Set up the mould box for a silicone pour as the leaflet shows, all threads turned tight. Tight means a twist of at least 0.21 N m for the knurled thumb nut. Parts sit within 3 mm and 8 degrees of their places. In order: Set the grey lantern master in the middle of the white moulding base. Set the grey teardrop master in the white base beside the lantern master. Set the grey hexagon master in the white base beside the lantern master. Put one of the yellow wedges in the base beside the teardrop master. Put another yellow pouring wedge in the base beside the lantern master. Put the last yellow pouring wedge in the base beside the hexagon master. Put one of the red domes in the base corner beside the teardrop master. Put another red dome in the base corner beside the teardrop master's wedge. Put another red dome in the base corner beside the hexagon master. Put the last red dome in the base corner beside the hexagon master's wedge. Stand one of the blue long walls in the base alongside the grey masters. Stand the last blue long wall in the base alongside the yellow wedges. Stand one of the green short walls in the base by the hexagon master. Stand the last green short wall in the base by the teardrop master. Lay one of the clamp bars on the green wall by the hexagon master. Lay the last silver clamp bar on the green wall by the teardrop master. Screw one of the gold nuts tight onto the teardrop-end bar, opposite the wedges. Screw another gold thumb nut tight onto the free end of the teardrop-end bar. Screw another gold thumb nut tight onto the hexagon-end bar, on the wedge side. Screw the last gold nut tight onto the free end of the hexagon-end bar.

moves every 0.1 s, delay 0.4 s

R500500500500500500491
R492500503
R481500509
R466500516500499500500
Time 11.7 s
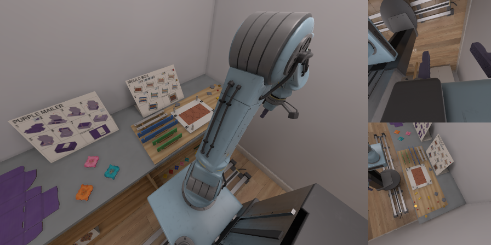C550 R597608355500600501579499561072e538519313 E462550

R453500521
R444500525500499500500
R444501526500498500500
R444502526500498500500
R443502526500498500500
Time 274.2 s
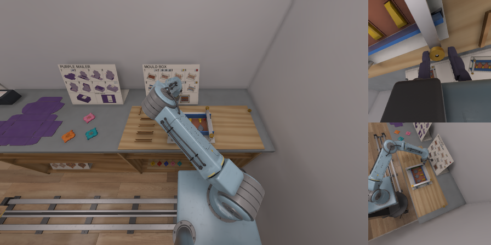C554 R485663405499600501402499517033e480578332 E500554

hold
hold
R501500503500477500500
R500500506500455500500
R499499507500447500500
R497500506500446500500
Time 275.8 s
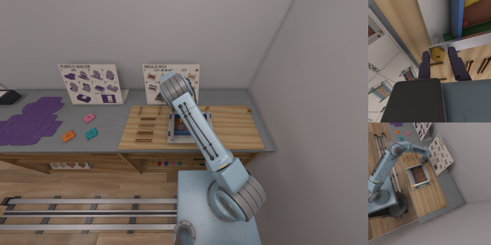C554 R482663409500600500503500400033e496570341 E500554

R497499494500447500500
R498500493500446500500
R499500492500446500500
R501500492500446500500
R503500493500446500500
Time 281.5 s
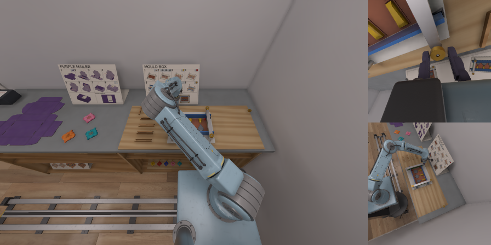C554 R486663405500600500402500517033e480578332 E500554

R499501506500454500500
R499500508500446501500
R497500507500447501500
R496499506500446500500
R495500505500445500500
R494500504500446500500
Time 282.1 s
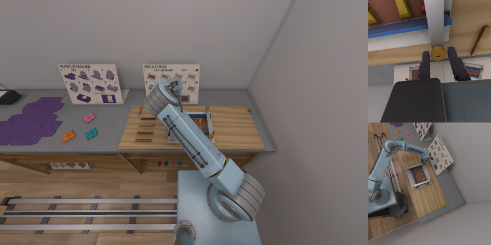C554 R486663406500600500401500483033e484575334 E500554

R493500502500447500500
R492500501500446500500
R493500500500447500500
R493500498500447500500
R494500497500447500500
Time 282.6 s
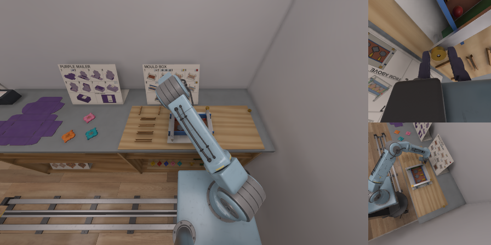C554 R484663409500600501454500411033e493571339 E500554

R495500496500447500500
R495500494499446500500
R496499493500446500500
R498500493500447500500
R500500492500447500500
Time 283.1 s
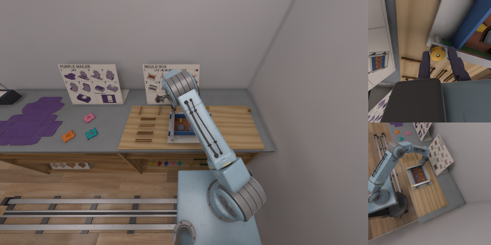C554 R480664408500600501560501420033e501569343 E500554

R501500493500447500500
R502499493500447500500
R504500494500447500500
R505501495500446500500
R506500496500447500500
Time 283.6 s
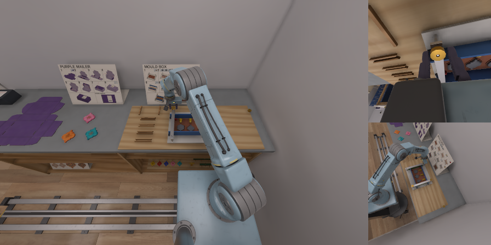C554 R478664405500600500600500500033e508566345 E500554

R505500499500459500500
R504500501500471500500
R503500501500484500500
R502500501500495500487
hold
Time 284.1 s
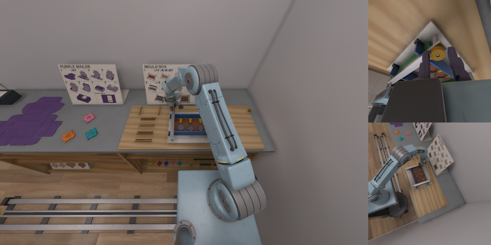C554 R480664402500600500552500585033e518564348 E500554

hold
hold
hold
hold
R498500502500525500490
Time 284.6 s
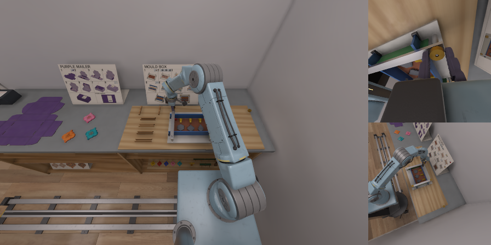C554 R482663402500600500517500599027e521564349 E500554

R496500503500549500500
R495500504500558500500
R496500505500558500500
R497500506500559500500
R499500506500559500500
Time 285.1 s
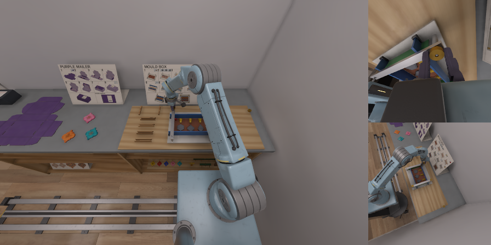C554 R481663402500600500541500591026e520564349 E500554

R500501507500558499500
R502501506500558499500
R503500506500558500500
R504500505500557500500
R505501504500558500500
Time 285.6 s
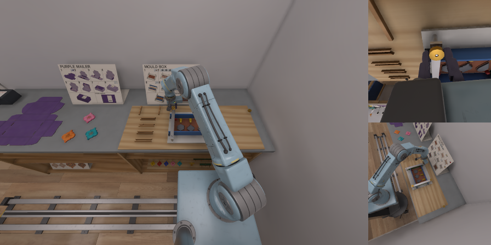C554 R479663405499600500599501516026e510565345 E500554

R506501503500558499500
R507501502499558499500
R507501501499558500500
R507501499500559500500
R506501498500558500500
